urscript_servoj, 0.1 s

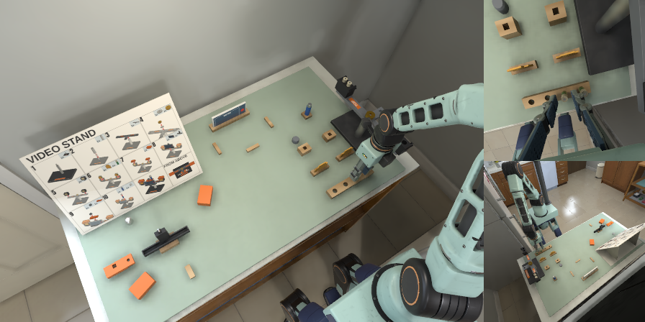R joints 40 25 9 126 -9 29 -23, 352 -201 72, -1 0 -100, -1 -100 0, 34. Torso joints 377. Base. Camera 169 357 987, 40 -25 -88, -52 -85 0
servoj([0.6955, 0.4431, 0.1607, 2.2071, -0.1533, 0.5070, -0.4070])
rq_move(191)
set_torso([0.377])
set_base([0.000, 0.000, 0.0000])

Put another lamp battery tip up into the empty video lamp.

servoj([0.6941, 0.4435, 0.1598, 2.2087, -0.1545, 0.5018, -0.4057])
set_base([0.000, 0.000, -0.0003])
